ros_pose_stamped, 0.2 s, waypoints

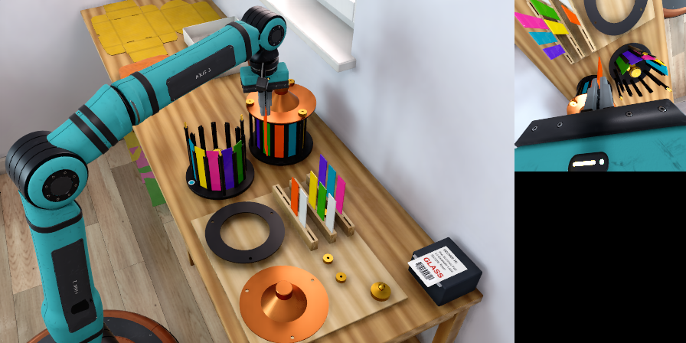R 676 77 297, 0 -1 -100, -91 41 -1, 2. Camera 84 -806 1072, 39 62 -68, 83 -56 -3
pose: {position: {x: 0.6759, y: 0.0767, z: 0.2971}, orientation: {x: -0.543, y: 0.840, z: -0.003, w: 0.000}}
gripper: {position: 0.0020}

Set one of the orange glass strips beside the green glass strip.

pose: {position: {x: 0.6625, y: 0.1392, z: 0.3369}, orientation: {x: -0.464, y: 0.886, z: 0.000, w: 0.002}}
gripper: {position: 0.0000}
